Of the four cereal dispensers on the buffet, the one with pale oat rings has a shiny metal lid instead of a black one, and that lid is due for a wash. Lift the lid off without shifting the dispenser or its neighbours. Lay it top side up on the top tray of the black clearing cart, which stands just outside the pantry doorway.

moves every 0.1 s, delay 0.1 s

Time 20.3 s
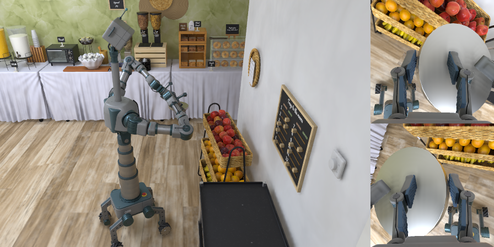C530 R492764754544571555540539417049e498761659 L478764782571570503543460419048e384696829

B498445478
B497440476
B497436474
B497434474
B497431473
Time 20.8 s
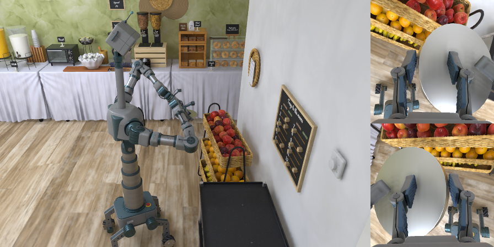C530 R509764712550571550532539414049e506761611 L497764740571570496535460416048e411697793

B497429472
B497429471
B496428471
B496427471
B496427471
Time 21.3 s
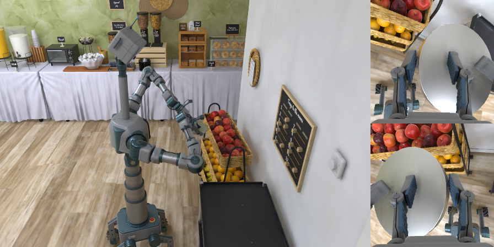C530 R523764661555571545522540411049e510761562 L515765691570570489526460412048e435697753

B497427471
B497429472
B497430472
B497432473
B497435474
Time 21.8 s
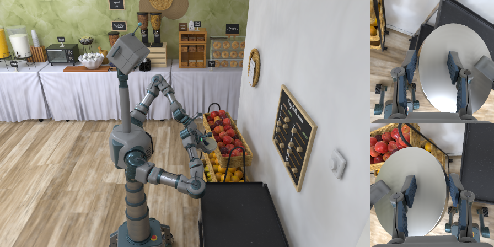C530 R532764609559571539512540409049e508761514 L527764640569570481516460410048e454697711

B497438475
B497442477
B497445478
B498449479
B498454482
